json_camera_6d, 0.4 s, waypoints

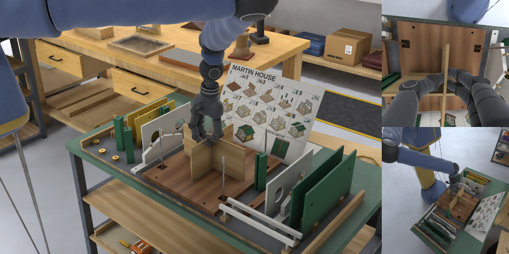R 50 44 1582, -5 85 52, -73 -39 56, 0, tips 0 -12 176, 15 10 177, -15 10 177. Base. Camera 968, -3 -87 -49
{"arm": {"position": [0.050, 0.044, 1.582], "rotation": [-0.676, 0.356, -0.645, -0.735, -0.386, 0.557], "gripper": 0.000, "thumb": [0.000, -0.012, 0.176], "index": [0.015, 0.010, 0.177], "middle": [-0.015, 0.010, 0.177]}, "base": [0.000, 0.000, 0.000]}

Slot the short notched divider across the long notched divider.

{"arm": {"position": [0.050, 0.047, 1.584], "rotation": [-0.676, 0.356, -0.645, -0.735, -0.386, 0.557], "gripper": 0.000, "thumb": [0.000, -0.013, 0.176], "index": [0.015, 0.012, 0.177], "middle": [-0.015, 0.012, 0.177]}, "base": [0.000, 0.000, 0.000]}
